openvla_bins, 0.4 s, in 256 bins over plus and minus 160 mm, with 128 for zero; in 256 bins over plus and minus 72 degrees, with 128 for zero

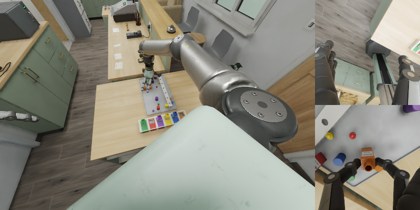R -62 -183 890, -1 57 82, -35 77 -54, 26, tips 0 -22 145, 23 102 129, 0 22 147, -23 103 129. L -481 86 330, 0 54 84, 79 -52 34, 126, tips 0 76 145, 23 -74 147, 0 -74 147, -23 -74 147. Base. Head -38 57. Camera 1578, 0 -54 -84

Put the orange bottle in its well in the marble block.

163 151 89 127 122 119 15 128 138 123 128 122 133 128 111 121 128 121 133 128 128 128 128 128 128 255 128 128 128 128 128 128 128 128 128 128 128 128 128 128 128 128 128
